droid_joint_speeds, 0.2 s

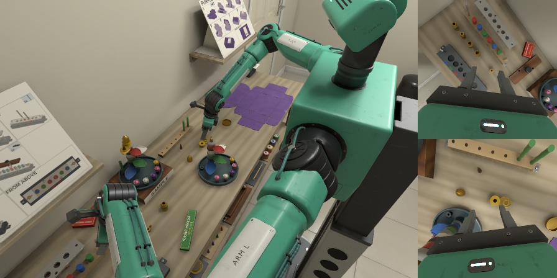R joints 89 36 -125 102 66 -46 -126, 584 -175 110, 23 11 -97, 40 -91 0, 56. L joints 54 83 -68 117 55 -74 -99, 514 515 255, 33 28 -90, 65 -76 1, 51. Torso joints 783. Base. Camera 72 670 975, 37 -64 -67, -87 -49 0

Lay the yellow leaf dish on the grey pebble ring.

[-0.15, 0.03, -0.10, -0.27, 0.13, 0.35, -0.69, 0.49, 0.00, 0.00, 0.00, 0.00, 0.00, 0.00, 0.00, 0.54, -0.002, 0.000, 0.000, 0.00]
